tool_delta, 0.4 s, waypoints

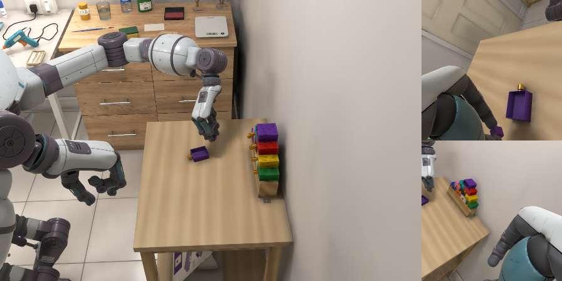R -223 625 507, 0 100 0, 89 0 46, 11, tips 22 36 153, 23 80 155, 8 54 93. L 2 953 1032, 34 93 -17, 47 -1 88, 2, tips 21 -42 153, 24 -74 155, 9 -55 81. Base. Camera 1834, 0 69 72, 100 1 0

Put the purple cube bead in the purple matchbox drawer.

R500500500500500500499t500499500i500500500m500500500 L539454510504500506498t501494498i501506498m500500500 B500500500
